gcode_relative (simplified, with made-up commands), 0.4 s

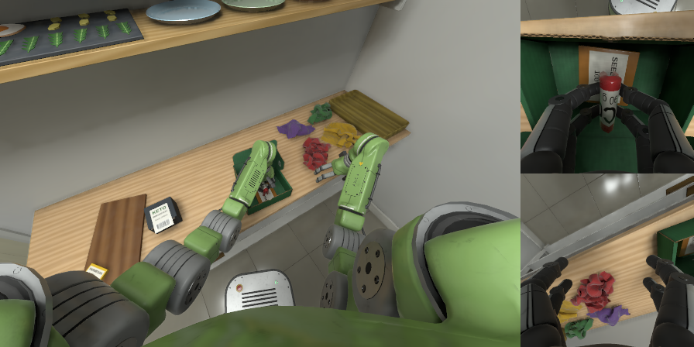R 488 -378 1016, 24 8 -97, 0 100 9, 110, tips 18 -63 147, 18 63 147, -18 63 147, -18 -63 147. L 527 -82 927, 1 -1 -100, -32 95 -1, 14, tips 18 17 147, 18 -13 147, -18 -13 147, -18 12 147. Base. Camera 105 -12 1661, 56 -7 -83, -13 -99 0

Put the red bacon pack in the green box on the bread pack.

T1 G91 G1 X0.0 Y0.0 Z0.0 A0.0 B0.0 C0.0 S109.5
T2 G91 G1 X0.0 Y0.0 Z0.0 A0.0 B0.0 C0.0 S45.4
T2 M100 (thumb) 0.0 22.3 1.5
T2 M100 (index) 0.0 -24.2 2.2
T2 M100 (middle) 0.0 -24.9 2.7
T2 M100 (ring) 0.0 25.2 1.2
